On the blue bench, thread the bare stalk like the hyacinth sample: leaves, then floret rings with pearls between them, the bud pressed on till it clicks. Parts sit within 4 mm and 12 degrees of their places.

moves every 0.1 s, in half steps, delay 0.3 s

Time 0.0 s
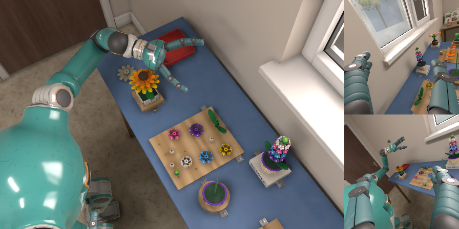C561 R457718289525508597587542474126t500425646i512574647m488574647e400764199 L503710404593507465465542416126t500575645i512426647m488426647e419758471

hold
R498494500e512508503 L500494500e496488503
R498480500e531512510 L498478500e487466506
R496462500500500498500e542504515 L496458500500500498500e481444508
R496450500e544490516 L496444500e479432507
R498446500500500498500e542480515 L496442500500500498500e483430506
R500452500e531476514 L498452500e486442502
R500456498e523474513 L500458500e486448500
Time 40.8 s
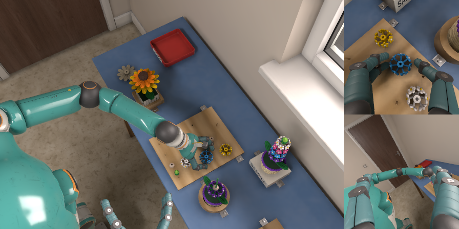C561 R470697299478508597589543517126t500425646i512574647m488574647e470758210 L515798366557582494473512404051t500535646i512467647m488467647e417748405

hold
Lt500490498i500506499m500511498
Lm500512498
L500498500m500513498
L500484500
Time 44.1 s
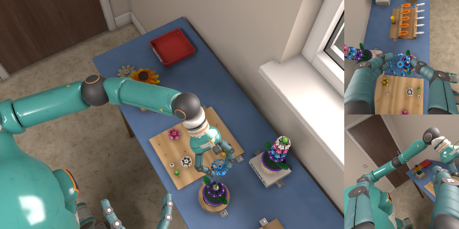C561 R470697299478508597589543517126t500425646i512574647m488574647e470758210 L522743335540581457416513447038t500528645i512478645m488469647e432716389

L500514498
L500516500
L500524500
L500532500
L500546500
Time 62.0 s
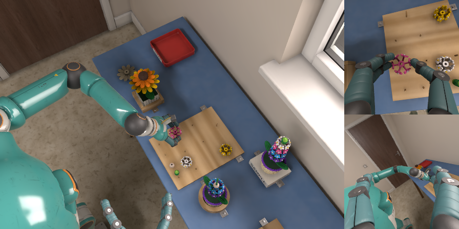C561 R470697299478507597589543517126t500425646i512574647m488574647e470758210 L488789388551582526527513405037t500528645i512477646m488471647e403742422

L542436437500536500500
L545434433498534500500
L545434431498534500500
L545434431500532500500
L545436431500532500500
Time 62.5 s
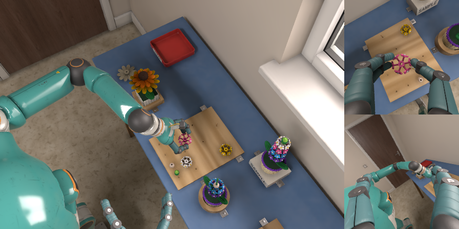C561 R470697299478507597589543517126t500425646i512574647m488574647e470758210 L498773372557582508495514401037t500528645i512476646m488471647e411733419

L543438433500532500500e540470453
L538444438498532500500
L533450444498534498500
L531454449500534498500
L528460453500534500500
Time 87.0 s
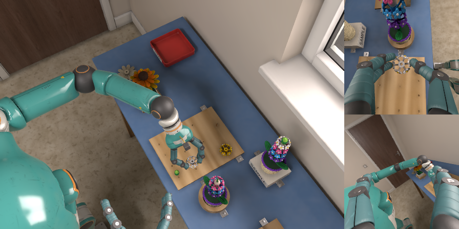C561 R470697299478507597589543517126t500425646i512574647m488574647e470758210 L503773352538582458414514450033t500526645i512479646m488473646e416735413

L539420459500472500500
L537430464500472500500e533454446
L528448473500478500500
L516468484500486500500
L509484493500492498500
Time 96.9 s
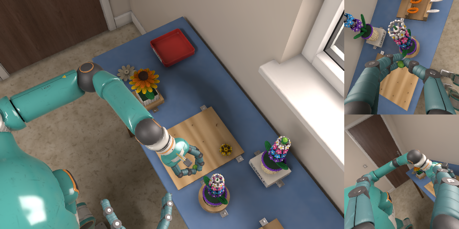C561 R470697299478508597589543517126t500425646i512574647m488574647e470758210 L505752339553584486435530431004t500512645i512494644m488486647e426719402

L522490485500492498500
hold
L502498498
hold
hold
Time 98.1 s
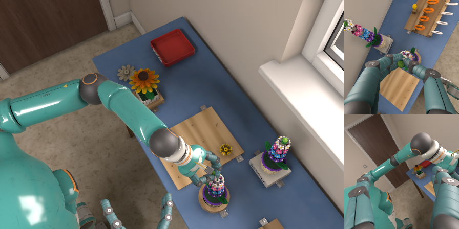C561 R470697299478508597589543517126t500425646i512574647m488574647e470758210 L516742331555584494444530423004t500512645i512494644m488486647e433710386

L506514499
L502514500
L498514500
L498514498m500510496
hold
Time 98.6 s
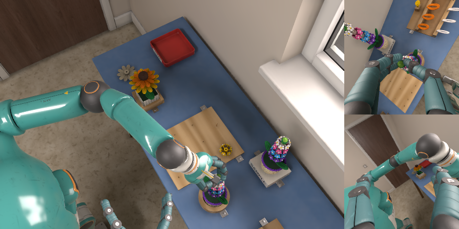C561 R470697299478508597589543517126t500425646i512574647m488574647e470758210 L521745329555583501445537425004t500512645i512494644m488486647e435709379

hold
L500500500
hold
Lt500493497i500502499m500512495
L500504500t500487495i500506498m500516493
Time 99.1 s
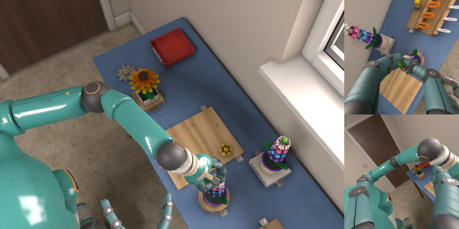C561 R470697299478508597589543517126t500425646i512574647m488574647e470758210 L520747329555583501445537425004t500512645i512494644m488486647e435710380

L500508500t500486494i500506498
L500510500i500505498m500517493
L500510500i500503499m500518492
L500514502
L500516502
hold
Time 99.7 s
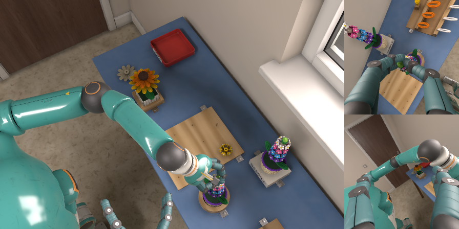C561 R470697299478508597589543517126t500425646i512574647m488574647e470758210 L520748329555583500445537425000t500510644i512499642m488486647e435711380

hold
L502508502
L502504502t500490496m500520492
L502500500
L502498500
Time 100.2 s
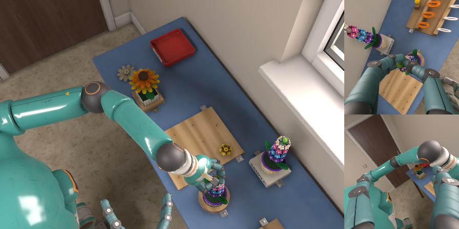C561 R470697299478508597589543517126t500425646i512574647m488574647e470758210 L520749329556583500445537425000t500509644i512500642m488485647e435711380

L500498500
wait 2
Lt500491496m500515494
Lt500497499i500501500m500505499
Lt500501500i500499500m500499500
Lt500502500i500497500m500498500
Lt500503500i500496500m500497499
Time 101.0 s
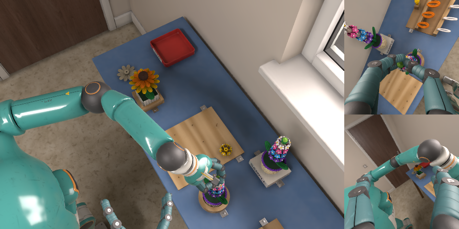C561 R470697299478507597589543517126t500425646i512574647m488574647e470758210 L520748329555583500445537425000t500510645i512500642m488486647e435711380

Lt500504500i500495501m500496500
Lt500510500i500486503m500493500
Lt500508500i500485503m500496500
Li500487503m500499500
hold
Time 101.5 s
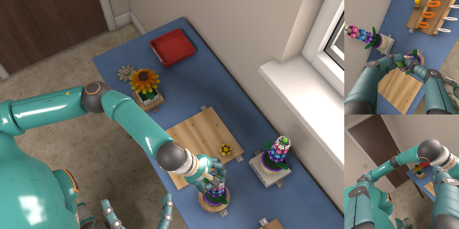C561 R470697299478508597589543517126t500425646i512574647m488574647e470758210 L520748329555583501445537425009t500515645i512496643m488481647e435711380

Li500496501
hold
hold
L500482500
L495464505
L479454524500500498500
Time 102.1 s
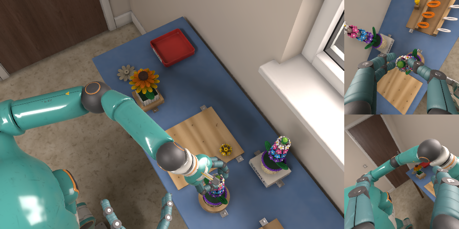C561 R470697299478508597589543517126t500425646i512574647m488574647e470758210 L520748329555583501445537425025t500522645i512480646m488479647e435711380

L460456543
L448466558498500498500e474498577
L446476560
L456484547498500500500
L472490531
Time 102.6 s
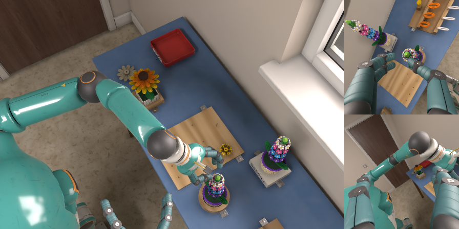C561 R470697299478507597589543517126t500425646i512574647m488574647e470758210 L514739335556583501446537425025t500522645i512480646m488479647e433706386

L486496514
L495500505
hold
L500500500500500500500
L500500500
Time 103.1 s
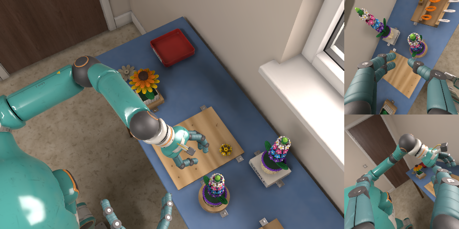C561 R470697299478507597589543517126t500425646i512574647m488574647e470758210 L506735344557582499446537424025t500522645i512480646m488479647e427707400

hold
hold
hold
hold
hold
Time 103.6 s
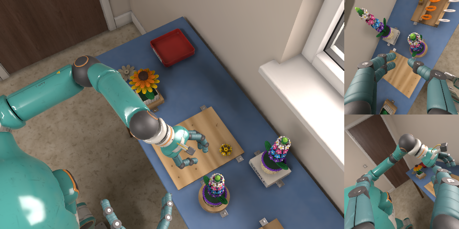C561 R470697299478508597589543517126t500425646i512574647m488574647e470758210 L506735344557582499446537424025t500522645i512480646m488479647e427707400

hold
hold
hold
hold
hold
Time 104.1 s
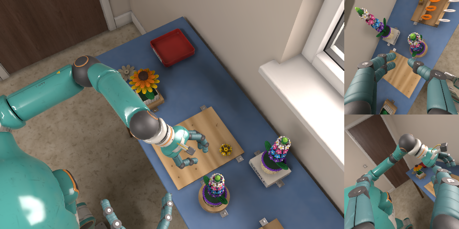C561 R470697299478508597589543517126t500425646i512574647m488574647e470758210 L506736344557582499446537424025t500522645i512480646m488479647e427707400

done
